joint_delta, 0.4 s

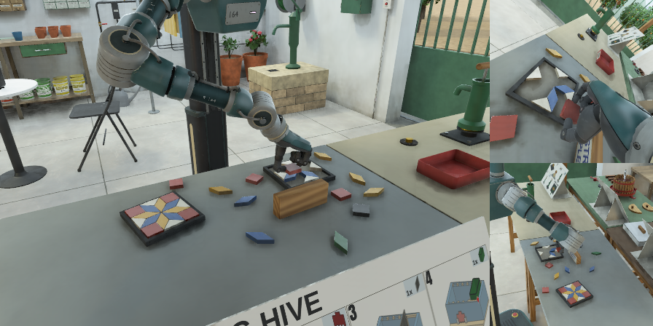R joints 47 53 -89 105 71 -32 -25, 398 -76 860, -1 1 -100, 28 96 0, 21, tips 17 21 107, 17 71 108, 6 45 63, -10 43 55, -22 42 51. Torso joints 842. Base. Camera 956 -732 1312, -68 59 -45, 67 75 -3

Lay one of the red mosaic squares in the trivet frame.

R472461495453476526500485t500504499i501495498m500500500r500500500l500500500 B500500500
